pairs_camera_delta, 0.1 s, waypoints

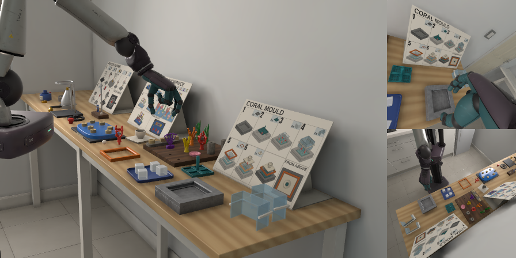R -97 -58 1395, -3 97 25, 99 6 -9, 52, tips 15 13 124, 24 78 125, 6 82 125, -10 40 66, -21 39 59. Base. Camera 573, 3 -97 -25

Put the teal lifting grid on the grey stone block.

position x=+48 y=+51 z=+86 rotation rx=+0.1 ry=+1.2 rz=-0.2 grip=-24 thumb thumb_x=+0 thumb_y=+12 thumb_z=+0 index index_x=+0 index_y=-12 index_z=+0 middle middle_x=+0 middle_y=-15 middle_z=+0 ring ring_x=+0 ring_y=+0 ring_z=+0 little little_x=+0 little_y=+0 little_z=+0
